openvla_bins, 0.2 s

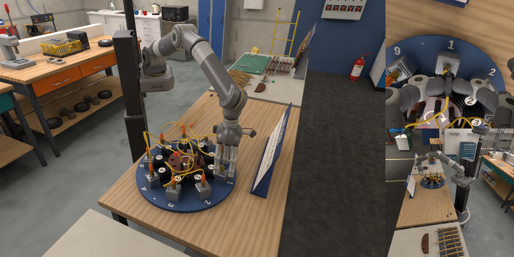R 145 124 972, 0 83 56, -25 54 -80, 7, tips 0 -18 158, 30 96 176, 0 13 160, -30 95 176. Base. Camera 1644, 0 -83 -56

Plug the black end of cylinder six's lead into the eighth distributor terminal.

129 147 139 128 128 128 0 128 128 128 128 128 128 128 128 128 128 128 128 128 128 128
